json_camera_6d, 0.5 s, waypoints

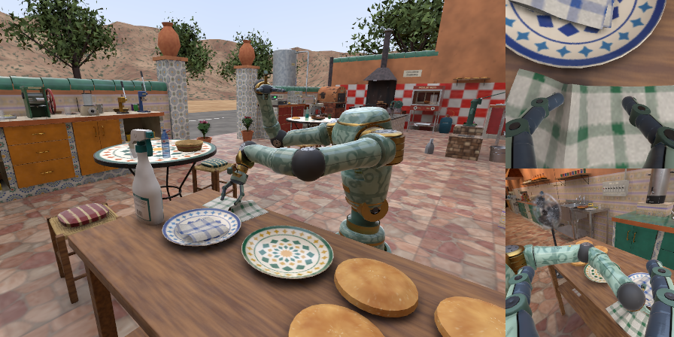R 64 -283 948, 16 35 -93, -99 3 -16, 83, tips 0 -50 96, 0 49 97. L -72 100 826, -35 92 -19, -79 -18 58, 45, tips 0 31 96, 0 -25 97. Camera 1167, 0 -96 -28
{"right": {"position": [0.064, -0.283, 0.948], "rotation": [0.032, -0.938, -0.345, -0.987, 0.025, -0.158], "gripper": 0.083, "thumb": [0.000, -0.050, 0.096], "index": [0.000, 0.049, 0.097]}, "left": {"position": [-0.072, 0.100, 0.826], "rotation": [-0.496, -0.358, -0.791, -0.794, -0.181, 0.580], "gripper": 0.045, "thumb": [0.000, 0.031, 0.096], "index": [0.000, -0.025, 0.097]}}

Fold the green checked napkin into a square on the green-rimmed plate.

{"right": {"position": [0.064, -0.282, 0.949], "rotation": [0.031, -0.938, -0.346, -0.987, 0.025, -0.158], "gripper": 0.083, "thumb": [0.000, -0.049, 0.096], "index": [0.000, 0.049, 0.097]}, "left": {"position": [-0.086, 0.104, 0.837], "rotation": [-0.496, -0.358, -0.791, -0.795, -0.180, 0.580], "gripper": 0.053, "thumb": [0.000, 0.032, 0.096], "index": [0.000, -0.032, 0.097]}}
